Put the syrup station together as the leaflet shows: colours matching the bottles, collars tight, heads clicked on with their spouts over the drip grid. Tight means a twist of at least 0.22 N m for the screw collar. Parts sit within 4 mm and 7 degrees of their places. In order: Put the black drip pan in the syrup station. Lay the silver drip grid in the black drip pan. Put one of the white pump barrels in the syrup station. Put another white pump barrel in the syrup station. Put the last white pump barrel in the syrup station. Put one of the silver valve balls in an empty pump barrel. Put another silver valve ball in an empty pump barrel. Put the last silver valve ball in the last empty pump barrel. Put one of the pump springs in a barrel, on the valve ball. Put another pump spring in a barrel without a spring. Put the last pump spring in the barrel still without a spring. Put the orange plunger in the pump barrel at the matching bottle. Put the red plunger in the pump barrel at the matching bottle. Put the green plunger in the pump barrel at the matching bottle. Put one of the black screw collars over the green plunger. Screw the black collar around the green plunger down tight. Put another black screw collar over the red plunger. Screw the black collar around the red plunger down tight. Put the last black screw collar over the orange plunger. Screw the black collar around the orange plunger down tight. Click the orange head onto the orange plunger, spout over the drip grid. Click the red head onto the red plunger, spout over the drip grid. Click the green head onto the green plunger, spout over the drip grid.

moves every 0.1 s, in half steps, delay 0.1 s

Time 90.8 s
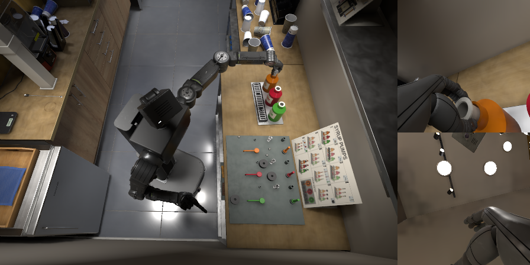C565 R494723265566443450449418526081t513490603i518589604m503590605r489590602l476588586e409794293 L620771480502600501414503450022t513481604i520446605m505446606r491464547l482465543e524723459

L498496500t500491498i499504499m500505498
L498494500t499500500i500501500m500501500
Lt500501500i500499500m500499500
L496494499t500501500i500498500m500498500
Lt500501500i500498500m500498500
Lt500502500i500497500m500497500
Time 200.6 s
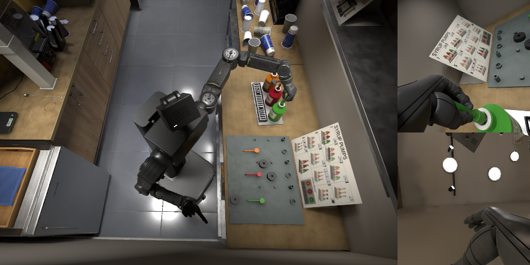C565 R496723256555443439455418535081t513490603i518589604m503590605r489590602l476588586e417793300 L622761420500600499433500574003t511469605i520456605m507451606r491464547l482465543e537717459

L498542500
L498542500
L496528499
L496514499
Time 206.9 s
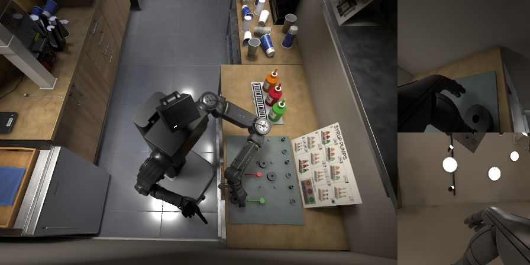C565 R495723255555443439455418535081t513490603i518589604m503590605r489590602l476588586e417793300 L545801282494600496442500581076t512505605i520417606m505416606r491466555l482467550e573748368

L499550504500498498500
L500536502
L500524502
hold
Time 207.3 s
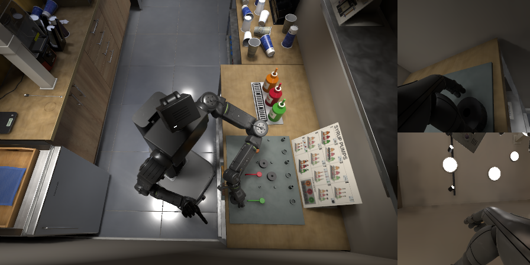C565 R495723255555443439455418535081t513490603i518589604m503590605r489590602l476588586e417793300 L545808282495600496441500581076t512505605i520417606m505416606r491466555l482467550e571752368

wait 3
Lt500496500i500503500m500504500
hold
Li500503500m500504500
Lt500498500i500503500m500505500
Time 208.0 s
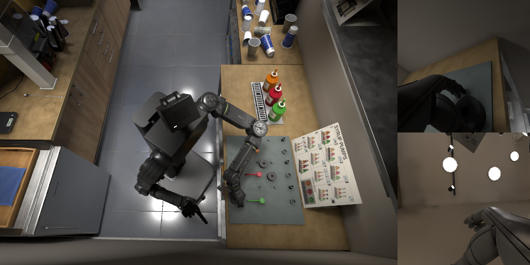C565 R495723255555443439455418535081t513490603i518589604m503590605r489590602l476588586e417793300 L545809282495600496441500581070t512502605i520420606m505419606r491466555l482467550e571752368

Lt500497500
Li500503500m500505500
Lt500497500m500505500
Li500503500m500505500
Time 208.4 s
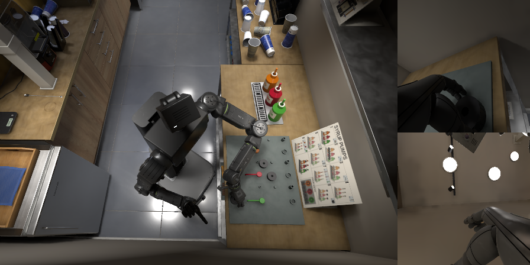C565 R495723255555443439455418535081t513490603i518589604m503590605r489590602l476588586e417793300 L545809282495600496441500581062t512499605i519423606m505424606r491466555l482467550e571752368

Lt500498500m500505500
Lt500498500i500503500m500505500
Lm500505500
Lt500498500i500503500m500505500
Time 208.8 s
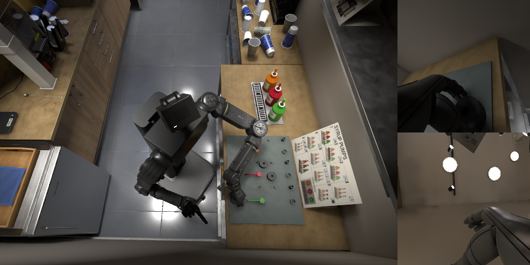C565 R495723255555443439455418535081t513490603i518589604m503590605r489590602l476588586e417793300 L545809282495600496441500581056t512496605i519426606m505430606r491466555l482467550e571752368

Lt500498500m500506500
Lt500502500i500503500m500500499
hold
Li500503500
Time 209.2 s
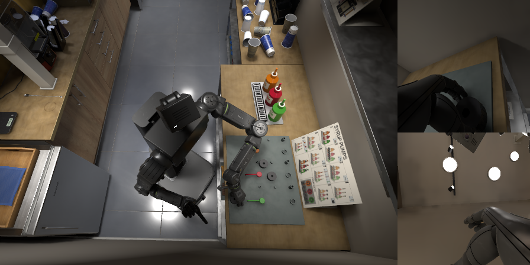C565 R495723255555443439455418535081t513490603i518589604m503590605r489590602l476588586e417793300 L545809282495600496441500581053t513497605i519429606m505434605r491466555l482467550e571752368

Lt500502499i501503499
Li501504500
Lt500502500i500505500
Li500505500
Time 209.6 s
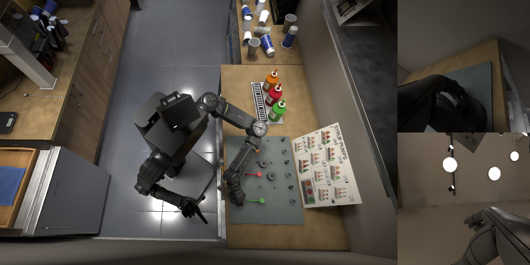C565 R495723255555443439455418535081t513490603i518589604m503590605r489590602l476588586e417793300 L545809282495600496441500581053t512499604i520434606m505433605r491466555l482467550e571752368

Li500506500
Li500506500
Lt500501500i500506500
Lt500496500i499502499m500502500
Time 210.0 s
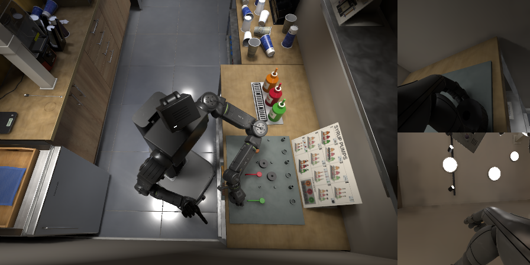C565 R495723255555443439455418535081t513490603i518589604m503590605r489590602l476588586e417793300 L545809282495600496441500581052t512501605i520439606m505433605r491466555l482467550e571752368

Lt501487501i499504499m500505500r500500498l501500499
Lt501479500i499506498m500508499l501500498
L498496502i499509498r500500498
L498488502i499512497m500507498r500500498l501500498
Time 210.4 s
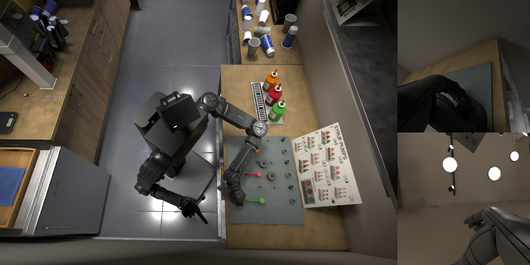C565 R495723255555443439455418535081t513490603i518589604m503590605r489590602l476588586e417793300 L545809282495600496441500581047t512497605i520438605m505436605r491466553l482467548e571752368

L500476502t501483499i499513497r500500498l501500498e507482495
L500462502r500500498
L500454502r500500498l500500498
L500456502
